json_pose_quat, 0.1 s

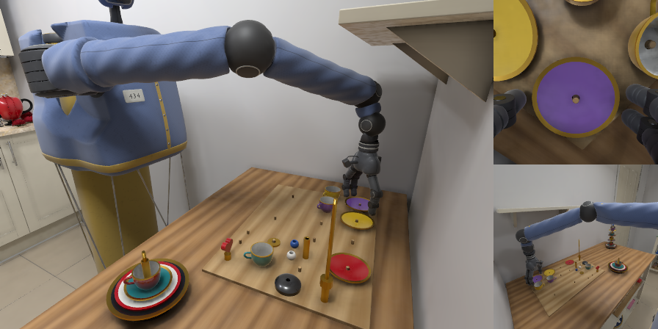R 849 281 37, 0 0 -100, -67 74 0, 108, tips 0 -66 177, 15 64 178, -15 64 179. Base. Camera 954 -623 475, -50 79 -35, 85 53 -1
{"arm": {"position": [0.849, 0.281, 0.037], "rotation": [0.000, 0.358, -0.934, 0.001], "gripper": 0.108, "thumb": [0.000, -0.066, 0.177], "index": [0.015, 0.064, 0.178], "middle": [-0.015, 0.064, 0.179]}, "base": [0.000, 0.000, 0.000]}

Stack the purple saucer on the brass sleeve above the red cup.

{"arm": {"position": [0.850, 0.282, 0.029], "rotation": [-0.001, 0.358, -0.934, 0.001], "thumb": [0.000, -0.067, 0.177], "middle": [-0.015, 0.065, 0.179]}, "base": [0.000, 0.000, -0.001]}
